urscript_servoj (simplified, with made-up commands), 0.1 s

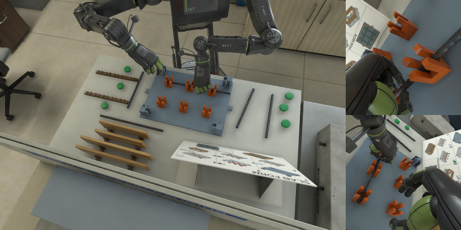R joints 79 74 -61 116 107 -73 -18, 403 -253 193, 0 0 -100, 50 87 0, 49, tips 15 15 124, 23 79 125, 7 78 125, -10 40 66, -21 39 59. L joints 70 11 -88 110 30 -99 65, 431 -29 25, 11 28 -95, -93 37 0, 2, tips 18 -34 106, 19 -58 108, 7 -43 73, -10 -40 65, -22 -39 59. Torso joints 349. Base. Camera 995 -144 916, -45 -5 -89, 8 99 -9
right: servoj([1.3817, 1.2960, -1.0641, 2.0236, 1.8694, -1.2715, -0.3187])
right: rq_move(125)
right: set_thumb([0.015, 0.015, 0.124])
right: set_index([0.023, 0.079, 0.125])
right: set_middle([0.007, 0.078, 0.125])
right: set_ring([-0.010, 0.040, 0.066])
right: set_little([-0.021, 0.039, 0.059])
left: servoj([1.2141, 0.1989, -1.5296, 1.9199, 0.5245, -1.7219, 1.1322])
left: rq_move(250)
left: set_thumb([0.018, -0.034, 0.106])
left: set_index([0.019, -0.058, 0.108])
left: set_middle([0.007, -0.043, 0.073])
left: set_ring([-0.010, -0.040, 0.065])
left: set_little([-0.022, -0.039, 0.059])
set_torso([0.349])
set_base([0.000, 0.000, 0.0000])

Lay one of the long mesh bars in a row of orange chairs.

right: servoj([1.3813, 1.2974, -1.0638, 2.0242, 1.8701, -1.2711, -0.3192])
right: set_thumb([0.015, 0.014, 0.124])
right: set_ring([-0.010, 0.040, 0.065])
left: servoj([1.2112, 0.1761, -1.5282, 1.9074, 0.5254, -1.7300, 1.1370])
left: rq_move(255)
left: set_thumb([0.019, -0.041, 0.102])
left: set_index([0.020, -0.050, 0.103])
left: set_middle([0.007, -0.043, 0.070])
left: set_ring([-0.010, -0.040, 0.062])
left: set_little([-0.020, -0.039, 0.056])
